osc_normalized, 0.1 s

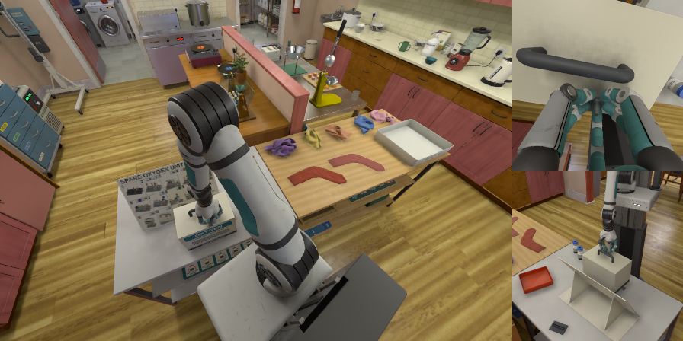R 442 57 192, 0 0 -100, -85 -53 0, 19, tips 0 -18 146, 16 -3 146, 8 14 146, -11 14 146, -17 -8 146. Base. Camera 4 139 1018, 50 -40 -77, -62 -79 0

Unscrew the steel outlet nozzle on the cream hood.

[0.000, 0.000, 0.000, 0.000, 0.000, 0.176, 0.95, 0.000, 0.013, -0.006, -0.015, 0.001, -0.013, -0.004, -0.014, -0.013, 0.012, -0.011, -0.013, 0.012, 0.013, -0.012, 0.000, 0.000, 0.000]
